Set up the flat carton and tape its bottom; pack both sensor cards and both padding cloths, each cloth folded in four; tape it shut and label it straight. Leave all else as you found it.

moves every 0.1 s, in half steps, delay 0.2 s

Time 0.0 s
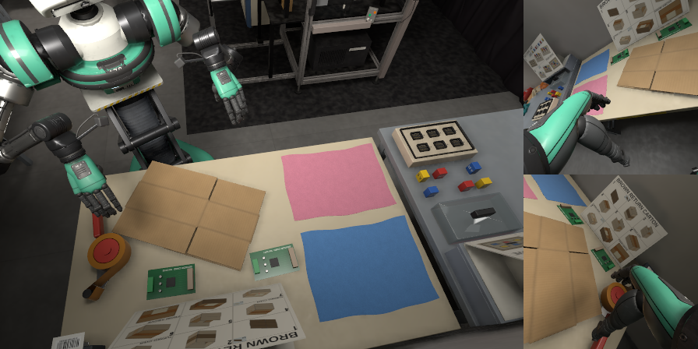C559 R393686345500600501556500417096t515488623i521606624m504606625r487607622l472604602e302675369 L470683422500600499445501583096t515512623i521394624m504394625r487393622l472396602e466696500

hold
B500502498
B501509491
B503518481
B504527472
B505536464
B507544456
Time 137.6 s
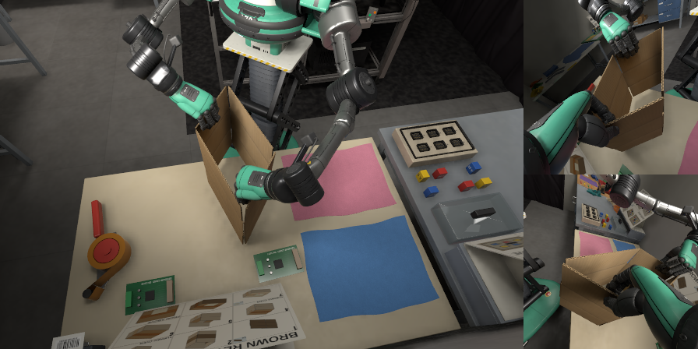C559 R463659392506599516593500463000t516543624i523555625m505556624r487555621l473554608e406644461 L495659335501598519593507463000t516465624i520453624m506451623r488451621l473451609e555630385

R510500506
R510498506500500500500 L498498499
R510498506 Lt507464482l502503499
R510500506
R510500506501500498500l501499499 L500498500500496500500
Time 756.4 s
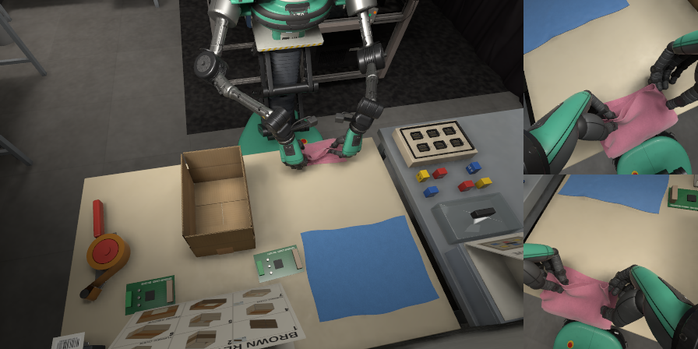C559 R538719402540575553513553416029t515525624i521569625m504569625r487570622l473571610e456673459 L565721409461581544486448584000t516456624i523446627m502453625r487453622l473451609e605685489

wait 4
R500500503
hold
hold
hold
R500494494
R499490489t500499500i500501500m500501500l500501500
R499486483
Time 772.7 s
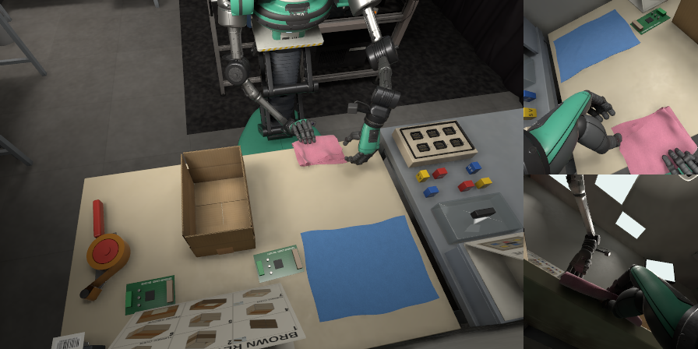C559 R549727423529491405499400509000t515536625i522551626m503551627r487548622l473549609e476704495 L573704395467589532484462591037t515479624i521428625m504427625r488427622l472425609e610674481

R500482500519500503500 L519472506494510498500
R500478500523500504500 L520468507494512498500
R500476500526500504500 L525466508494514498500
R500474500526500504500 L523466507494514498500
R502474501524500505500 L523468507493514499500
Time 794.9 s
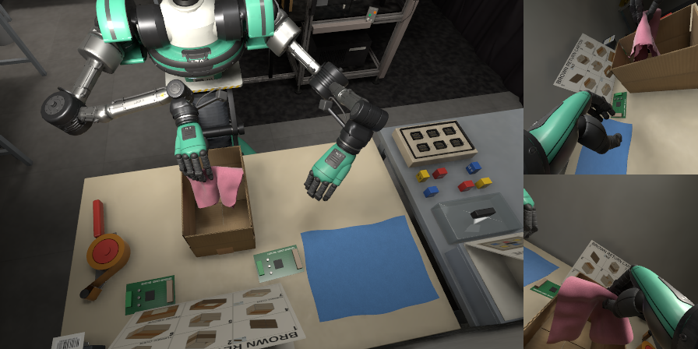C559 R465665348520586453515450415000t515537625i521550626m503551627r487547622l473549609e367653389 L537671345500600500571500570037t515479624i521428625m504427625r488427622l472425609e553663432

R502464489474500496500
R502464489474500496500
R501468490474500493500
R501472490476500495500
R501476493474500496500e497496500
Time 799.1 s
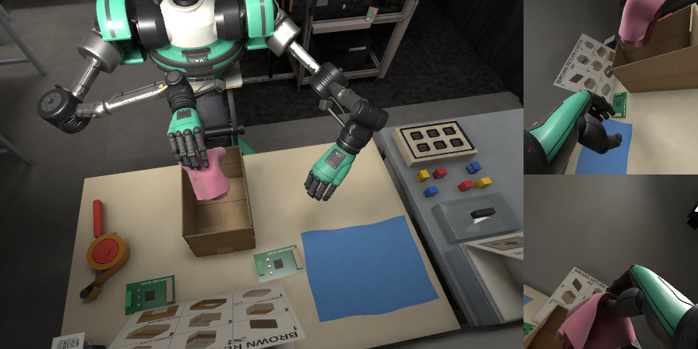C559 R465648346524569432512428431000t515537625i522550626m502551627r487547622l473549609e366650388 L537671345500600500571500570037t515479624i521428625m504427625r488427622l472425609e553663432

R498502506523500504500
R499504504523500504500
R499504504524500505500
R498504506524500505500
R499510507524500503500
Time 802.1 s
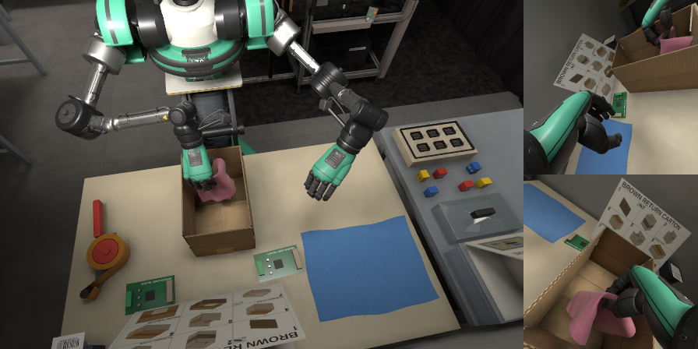C559 R463690357511599508516506402000t515537625i522550626m504551627r487547622l473549609e371661390 L537671345500600500571500570037t515479624i521428625m504427625r488427622l472425609e553663432

R500508503
hold
hold
hold
hold
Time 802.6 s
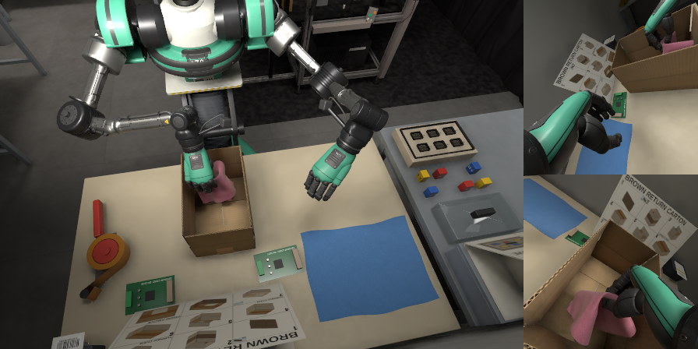C559 R463694358511599509516507402000t515537625i522550626m504551627r487547622l473549609e370663391 L537671345500600500571500570037t515479624i521428625m504427625r488427622l472425609e553663432

hold
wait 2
R501502498502500501500
R503508497504500501500
R502510494507500501500
R502510494507500501500
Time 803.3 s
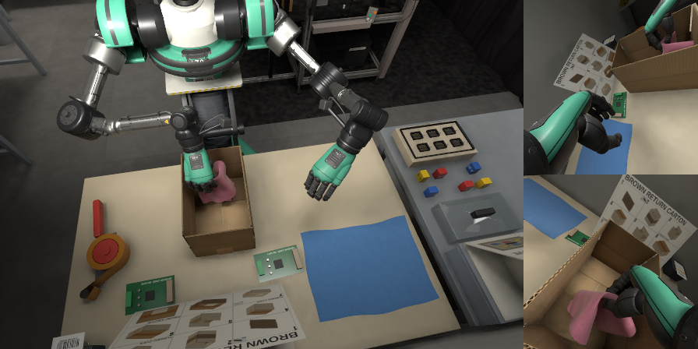C559 R463695358511599510516508402000t515537625i522550626m504551627r487547622l473549609e371663391 L537671345500600500571500570037t515479624i521428625m504427625r488427622l472425609e553663432

R502510494506500502500
R502510494506500502500
R502508494507500501500
R502508494506500500500
R502510494504498501500
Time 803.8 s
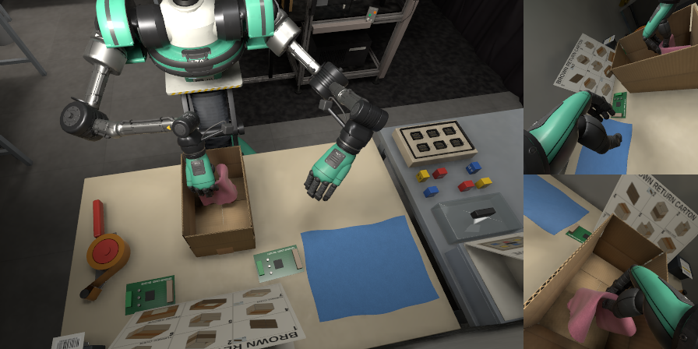C559 R464697356509598515516514402000t515537625i522550626m504551627r487547622l473549609e373663391 L537671345500600500571500570037t515479624i521428625m504427625r488427622l472425609e553663432

R502510494506500502500
R502508491507500501500
R502508491
R502508491504500501500
R502508491504500501500
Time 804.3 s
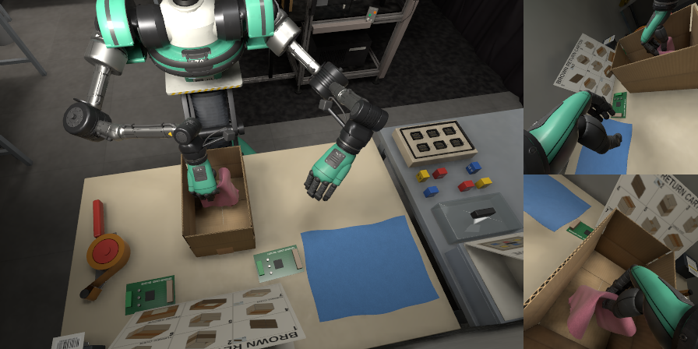C559 R465700355508597521516519403000t515537625i522550626m504551627r487547622l473549609e374664390 L537671345500600500571500570037t515479624i521428625m504427625r488427622l472425609e553663432

R502506491504500501500
R502506491504500501500
R502506491504500501500
R502506491504500498500
R502506491504500498500
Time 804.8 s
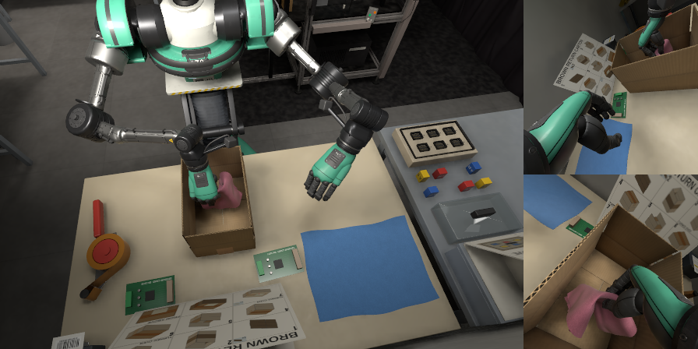C559 R465702353507597525516523404000t515537625i522550626m504552627r487547622l473549609e376664390 L537671345500600500571500570037t515479624i521428625m504427625r488427622l472425609e553663432

R502508491504500501500
R502508491504500501500
R502508491504500501500
R502506491504500501500
R502506489504500501500
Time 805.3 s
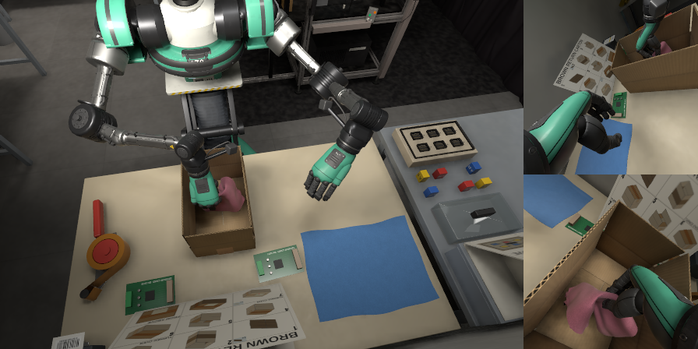C559 R466704350507596529516527405000t515537625i522550626m504552627r487547622l473549609e378664390 L537671345500600500571500570037t515479624i521428625m504427625r488427622l472425609e553663432

R504506490504500501500
R502508491504500501500
R502508491504500501500
R501506490
R501506490503500500500
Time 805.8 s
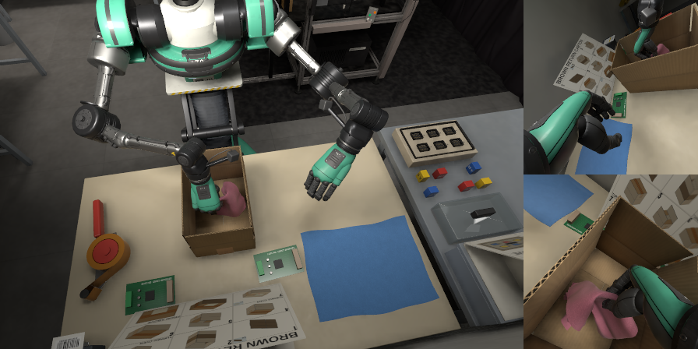C559 R467706348506594533516531406000t515537625i522550626m504552627r487547622l473549609e381664389 L537671345500600500571500570037t515479624i521428625m504427625r488427622l472425609e553663432

R502506491504500501500
R502508491504500501500
R504506490504500501500
R502506491506500500500
R502506491
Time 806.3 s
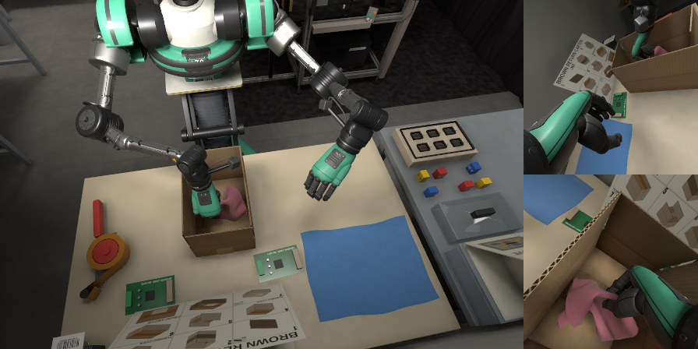C559 R467708345505593536516535408000t515537625i522550626m504552627r487547622l473549609e384664389 L537671345500600500571500570037t515479624i521428625m504427625r488427622l472425609e553663432

R501508490504502501500
R501508490
R502506491504500501500
R504506493
R501504493503500500500
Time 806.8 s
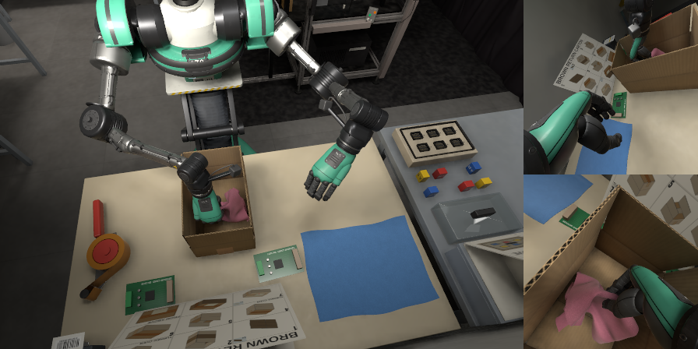C559 R468710343505592540515539409000t515537625i522550626m504552627r487547622l473549609e386664388 L537671345500600500571500570037t515479624i521428625m504427625r488427622l472425609e553663432

hold
hold
hold
hold
hold
hold
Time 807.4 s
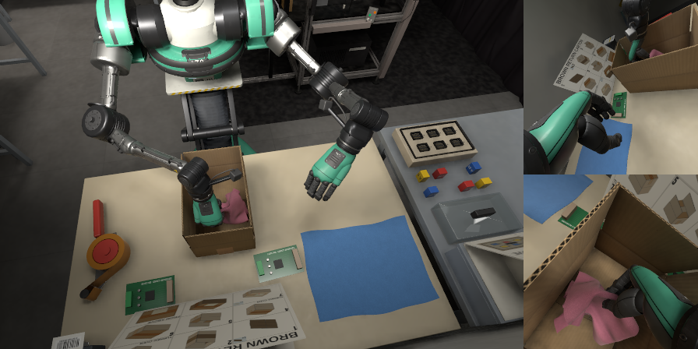C559 R468711342505591542515540410000t515537625i522550626m504552627r487547622l473549609e388664388 L537671345500600500571500570037t515479624i521428625m504427625r488427622l472425609e553663432

R501498498497500500500
R502498494496500499500e495492496
R502496491493500499500e494492498
R501496490491500498500
R501494490490500496500
R501498490491500498500
R501498490490500499500
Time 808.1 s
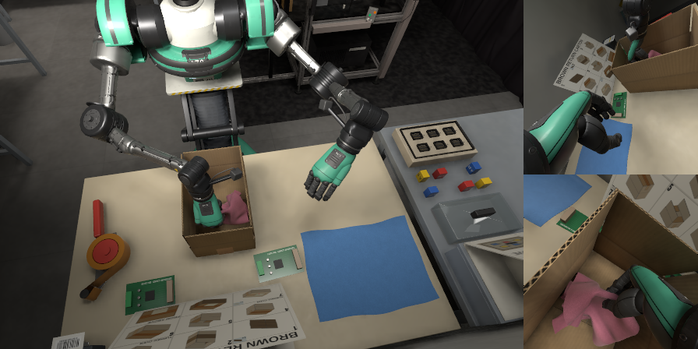C559 R468711340506593537516536408000t515537625i522550626m504552627r487547622l473549609e387663388 L537671345500600500571500570037t515479624i521428625m504427625r488427622l472425609e553663432

R504496490490500499500
R504496490489500498500
R502496491490500496500
R501498490491500498500
R501498490491500498500
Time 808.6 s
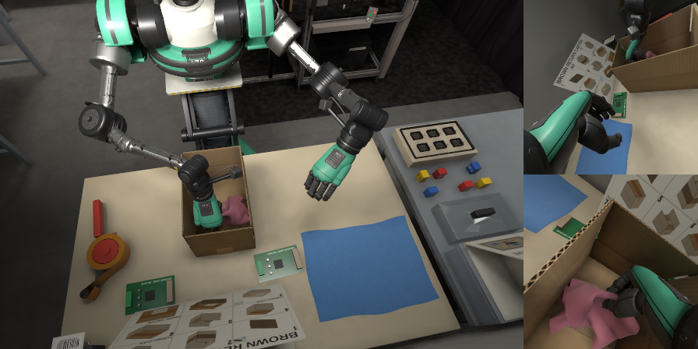C559 R469710337507596529516527405000t515537625i522550626m504552627r487547622l473549609e386663388 L537671345500600500571500570037t515479624i521428625m504427625r488427622l472425609e553663432

R501498490490500499500
R502498491489500498500
R502498491489500498500
R501498490491500498500
R501498490491500498500
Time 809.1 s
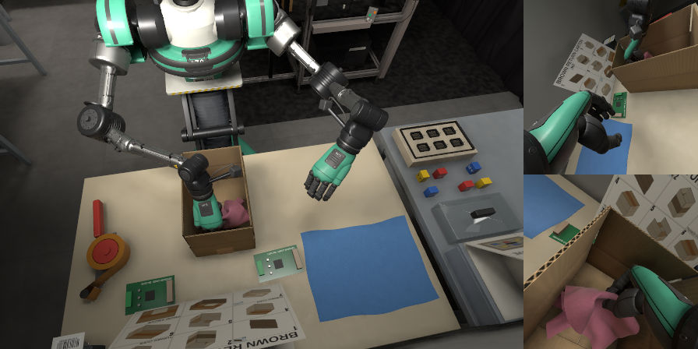C559 R470710334509598520517518403000t515537625i522550626m504552627r487547622l473549609e385663388 L537671345500600500571500570037t515479624i521428625m504427625r488427622l472425609e553663432

R502498491489500498500
R502500491489500498500
R501500490489500498500
R501500490490500499500
R501498490490500499500
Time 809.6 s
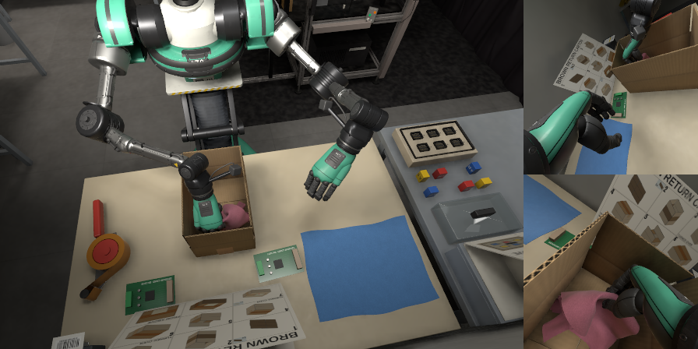C559 R470709331510599511517509402000t515537625i522550626m504552627r487547622l473549609e384664389 L537671345500600500571500570037t515479624i521428625m504427625r488427622l472425609e553663432

R504498490490500496500
R501498490489500498500
R501498490489500498500
R501498490489500498500
R501500493491500498500
